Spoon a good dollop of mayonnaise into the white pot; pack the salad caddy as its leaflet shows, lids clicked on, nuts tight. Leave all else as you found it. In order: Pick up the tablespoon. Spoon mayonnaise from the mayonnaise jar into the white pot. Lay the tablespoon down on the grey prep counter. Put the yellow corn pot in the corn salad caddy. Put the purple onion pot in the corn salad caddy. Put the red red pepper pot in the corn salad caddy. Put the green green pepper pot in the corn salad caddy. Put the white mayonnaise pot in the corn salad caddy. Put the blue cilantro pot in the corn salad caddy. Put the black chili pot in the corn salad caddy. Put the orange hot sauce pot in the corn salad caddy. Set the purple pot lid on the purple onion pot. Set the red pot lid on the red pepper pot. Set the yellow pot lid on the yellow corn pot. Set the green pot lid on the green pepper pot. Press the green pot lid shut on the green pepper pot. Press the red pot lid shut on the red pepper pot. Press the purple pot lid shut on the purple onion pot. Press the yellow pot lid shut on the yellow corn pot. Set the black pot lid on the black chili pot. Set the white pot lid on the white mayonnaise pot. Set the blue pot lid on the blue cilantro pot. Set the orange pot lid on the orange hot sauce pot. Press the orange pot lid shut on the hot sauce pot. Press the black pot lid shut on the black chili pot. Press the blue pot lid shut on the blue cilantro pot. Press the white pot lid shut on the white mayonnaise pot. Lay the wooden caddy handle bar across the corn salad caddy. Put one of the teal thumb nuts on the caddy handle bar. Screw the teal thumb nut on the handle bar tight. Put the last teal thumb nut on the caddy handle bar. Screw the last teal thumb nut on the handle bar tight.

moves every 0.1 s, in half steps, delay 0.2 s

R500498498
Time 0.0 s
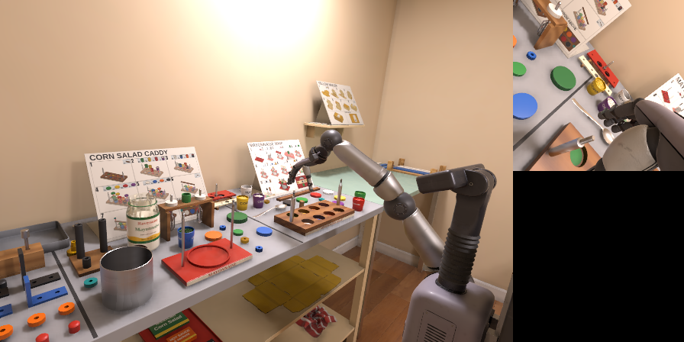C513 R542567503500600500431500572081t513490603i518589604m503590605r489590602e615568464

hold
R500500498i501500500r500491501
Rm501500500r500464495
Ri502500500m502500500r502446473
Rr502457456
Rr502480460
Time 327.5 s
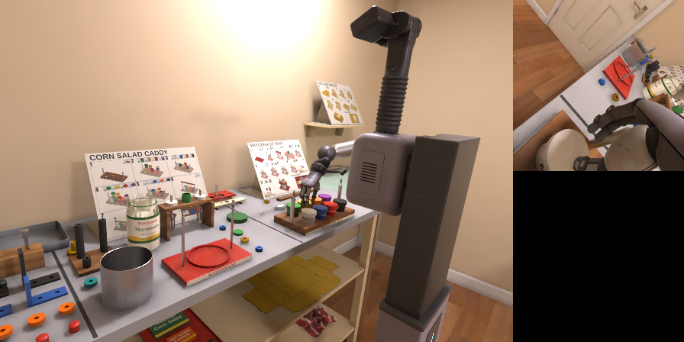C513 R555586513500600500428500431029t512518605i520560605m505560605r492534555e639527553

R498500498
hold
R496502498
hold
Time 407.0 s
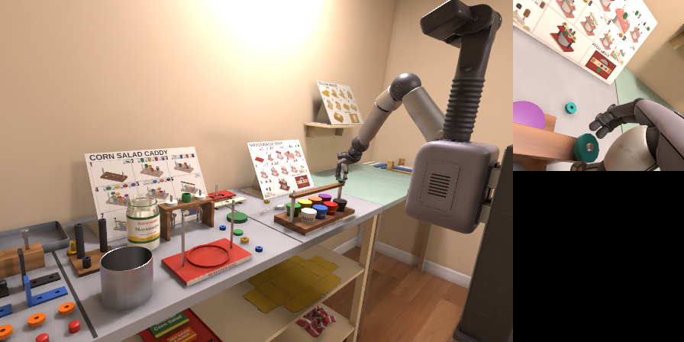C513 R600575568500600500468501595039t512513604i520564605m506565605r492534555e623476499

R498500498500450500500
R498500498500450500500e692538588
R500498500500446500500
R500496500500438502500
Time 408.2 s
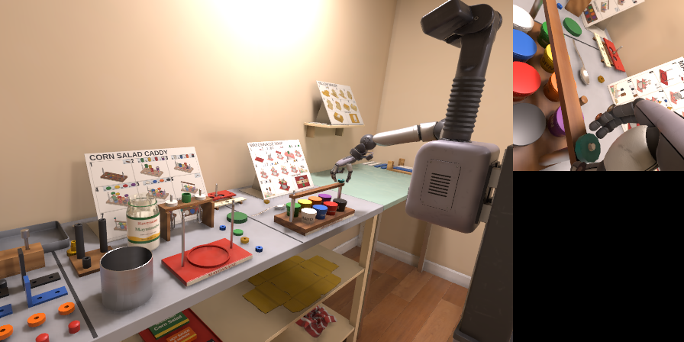C513 R600576568501600499401501510039t512514604i520564605m506565605r492534555e680512526

hold
hold
R500502500t500504500i500496500m499496500
R500504500t500512500i500488500m499488500
hold
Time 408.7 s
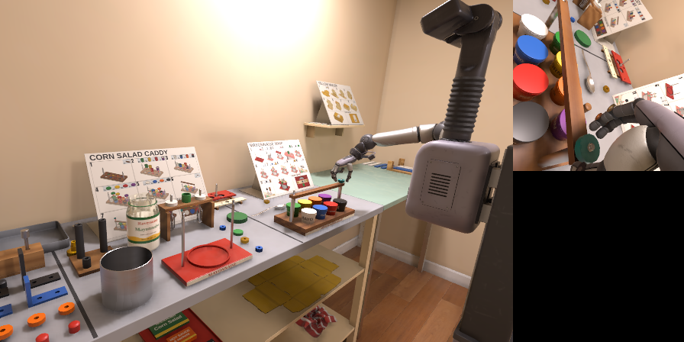C513 R599575568500600499400500506038t512514604i520564605m506565605r492534555e680513526

Rt501508499i499496499m500496499
Rt502518494i499494497m500494496r500500498
Rt503529488i498488495m500488494
R498500498t503530487i498486495m500487494r500500497
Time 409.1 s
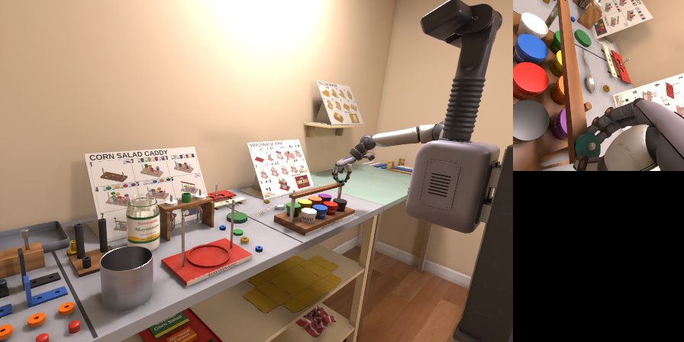C513 R600576568500600499400500506024t513521605i520557605m505557605r492534555e680513526

Rt503530487i498484495m499485494
R496498498r500500498
R496498498500504500500r500500498
R496498498500520500500t503530487r500500498
R498498500500538500500
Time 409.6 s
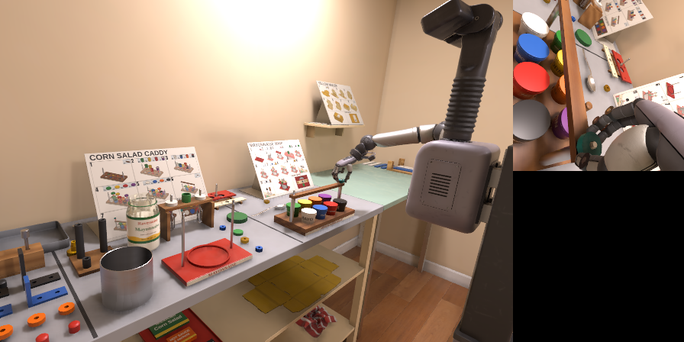C513 R600576568500600499400500506020t513523604i520555605m504556604r492534552e680513526

R498498500500554500500r500500498
R498498500502560500500
R498500502502564500500e478430482
R498500502502564500500t508531486i497487495m500484493r500501498
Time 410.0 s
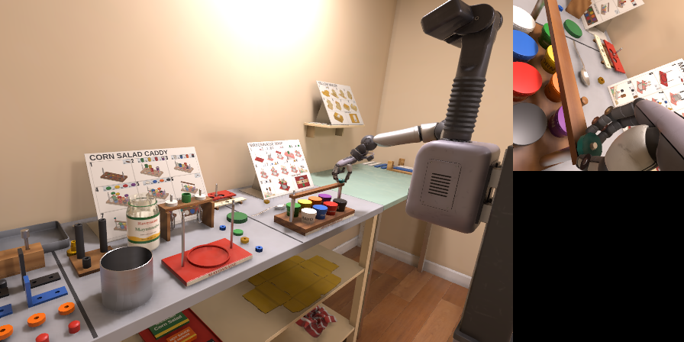C513 R600576567500600499403501526020t510523604i521554605m504557605r492534549e681508525

R498500504500564500500
R498500504500564500500
R500498504500564500500t511530487i497488496r500501499e368382450
R502498504500562500500e374406450
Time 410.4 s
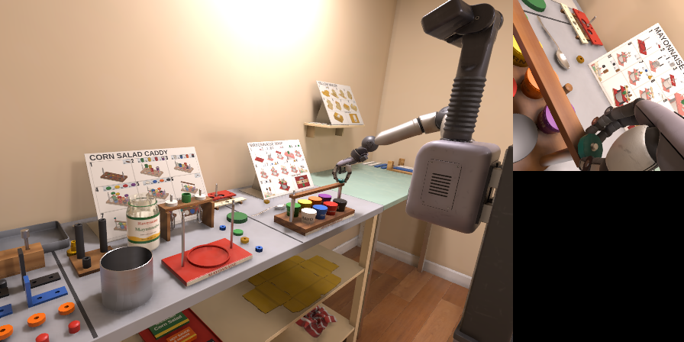C513 R599576567500600500418501557020t507523604i520553604m505557605r492535547e671493521

R502498504500546500500t513531487r500501500
hold
Rt516530487
hold
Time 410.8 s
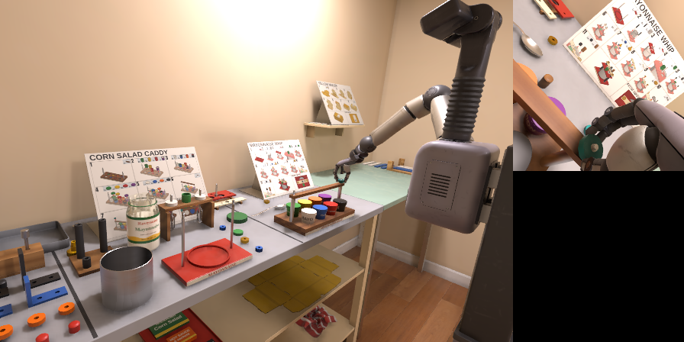C513 R599576567500600499439500579019t505523603i520553604m505557605r492536547e656481515

hold
Rt517529487i497489496
Rt510517495i498494498m500491497
Rt500502500i500499500m500499500
